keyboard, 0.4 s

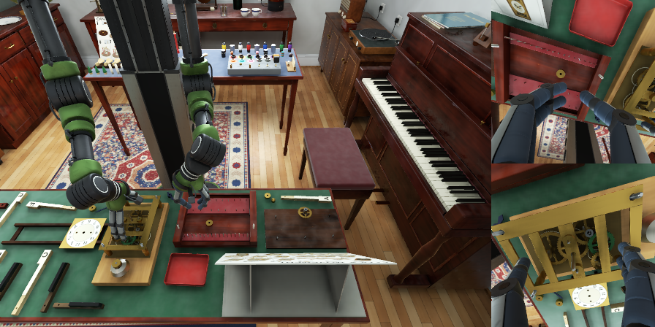R -398 746 492, 0 100 0, -15 0 -99, 126, tips 0 -75 145, 12 74 147, -12 74 146. L -174 694 505, 0 100 0, -98 0 -18, 19, tips 0 19 146, 12 -18 146, -12 -17 146. Base. Camera 1655, -1 71 71, 100 1 0

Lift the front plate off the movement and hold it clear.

R> f13 q6 L> x1
